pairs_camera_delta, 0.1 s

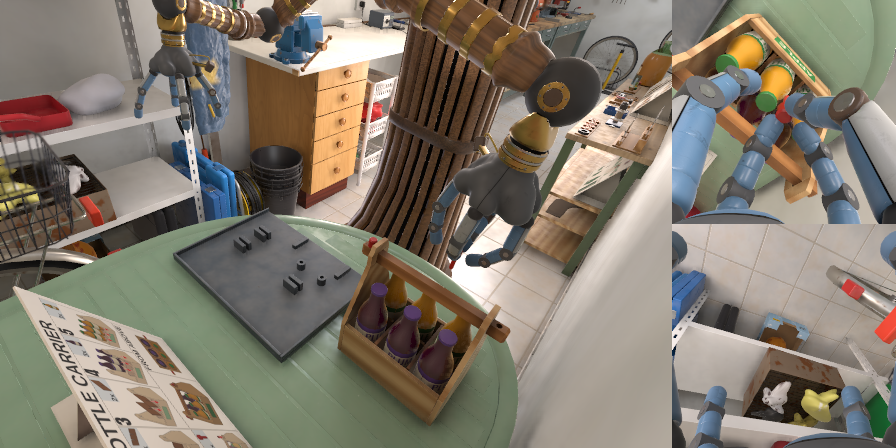R -457 -329 1090, -12 84 53, -88 15 -44, 195, tips 0 -110 179, 109 0 179, 0 109 179, -109 0 179. L 216 41 645, -23 73 65, 67 -37 65, 10, tips 0 15 179, 42 0 187, 0 -15 179, -26 -1 178. Base. Camera 1384, 10 -79 -60

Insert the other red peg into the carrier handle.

R: position x=+0 y=+0 z=+0 middle middle_x=+0 middle_y=+0 middle_z=+0 | L: position x=+28 y=+17 z=-39 rotation rx=+0.7 ry=+0.1 rz=+0.0 grip=-10 thumb thumb_x=+0 thumb_y=-9 thumb_z=-4 index index_x=+0 index_y=+0 index_z=+0 middle middle_x=+0 middle_y=+14 middle_z=-8 ring ring_x=+0 ring_y=+0 ring_z=+0 | base forward=+0 left=+0 turn_left=+0.0
